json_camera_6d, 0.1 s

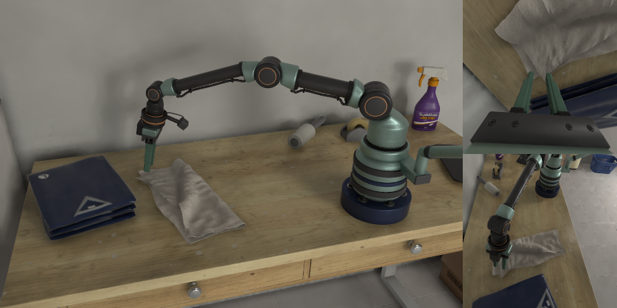R -238 30 1305, -18 83 52, -11 51 -85, 25. Camera 718, -1 -87 -50
{"arm": {"position": [-0.238, 0.030, 1.305], "rotation": [0.977, 0.215, 0.004, -0.109, 0.513, -0.852], "gripper": 0.025}}

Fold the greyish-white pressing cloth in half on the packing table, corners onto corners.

{"arm": {"position": [-0.238, 0.031, 1.306], "rotation": [0.977, 0.215, 0.004, -0.109, 0.513, -0.852], "gripper": 0.030}}
